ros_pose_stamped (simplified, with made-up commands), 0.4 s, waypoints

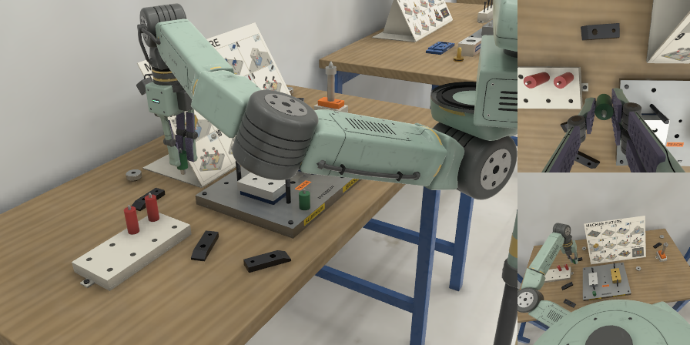R 745 21 135, 0 1 -100, -28 -96 -1, 21. Base. Camera 241 872 581, 33 -83 -45, -94 -35 -6
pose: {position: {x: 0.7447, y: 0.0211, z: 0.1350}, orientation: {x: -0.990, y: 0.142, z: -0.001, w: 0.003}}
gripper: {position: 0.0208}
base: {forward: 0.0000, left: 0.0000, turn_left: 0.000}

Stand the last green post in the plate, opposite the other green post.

pose: {position: {x: 0.7104, y: -0.0633, z: 0.1183}, orientation: {x: -0.990, y: 0.142, z: 0.000, w: 0.000}}
gripper: {position: 0.0159}
base: {forward: 0.0000, left: -0.0002, turn_left: 0.000}
